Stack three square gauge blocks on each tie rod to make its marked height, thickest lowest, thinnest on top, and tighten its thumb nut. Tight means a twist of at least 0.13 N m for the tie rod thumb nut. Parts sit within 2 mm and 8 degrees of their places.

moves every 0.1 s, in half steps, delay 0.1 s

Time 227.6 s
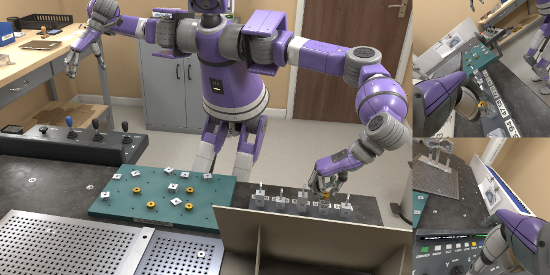C529 R400607556500600500427500432096t515488623i521606624m504606625r487607622e399585642 L578653444499600500598501481012t517467624i524441625m506439625r490457556e611590505

hold
hold
L500500498
Lt497473488
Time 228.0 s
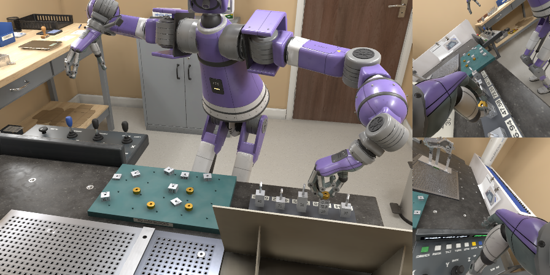C529 R400607556500600500427500432096t515488623i521606624m504606625r487607622e399585642 L578653444499600500598501480012t517467624i524441625m506439625r490457556e611590505

L500500498
hold
Lt499484494i498508497m500509496
L497498495t501497499i500501499m500502499
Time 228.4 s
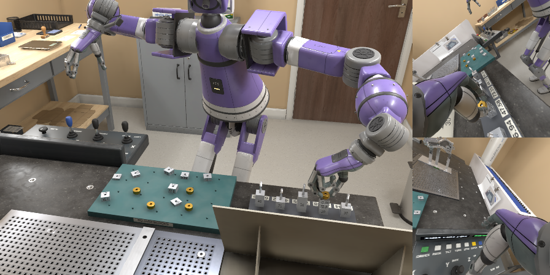C529 R400607556500600500427500432096t515488623i521606624m504606625r487607622e399585642 L578653444499600500598501480012t515466624i524441625m506438625r490457556e611590505

L496496493t501501500i500499500m499500500
Lt501501500i500499500m500499500
L497498497t500501500i500499500m500498500
Lt499502500i500498500m500498500
Lt499505500i499494500m500495500r500501503
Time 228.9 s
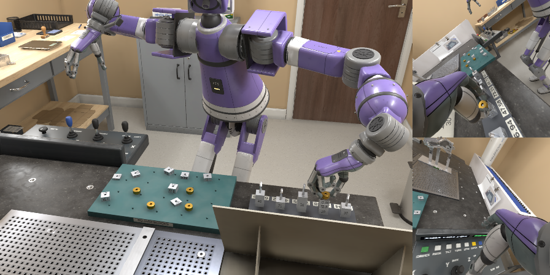C529 R400607556500600500427500432096t515488623i521606624m504606625r487607622e399585642 L578653443500600500598500480018t517470624i525438625m506436625r490457556e611591505

Lt498506500i499494500m500497500r500501505
Lt499504500i499495500r500501505
Lt499501500i500498500r500501505
Lr500501505
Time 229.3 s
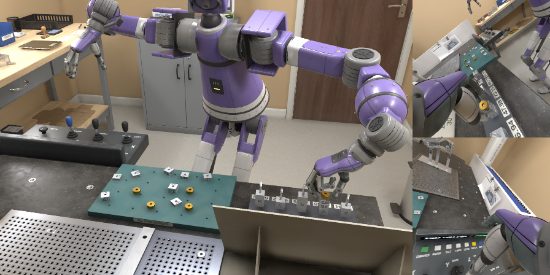C529 R400607556500600500427500432096t515488623i521606624m504606625r487607622e399585642 L578653443499600500598501480028t516475624i524432625m506432625r490458561e611591505

Lr500501504
Lr500501503
hold
hold
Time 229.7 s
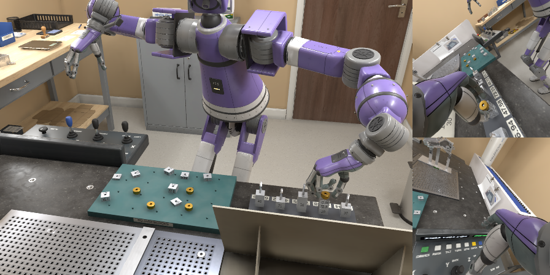C529 R400607556500600500427500432096t515488623i521606624m504606625r487607622e399585642 L578653443499600500598501480027t515474624i524432625m506432625r490460566e611591505

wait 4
Le500494500
hold
hold
Le502500500
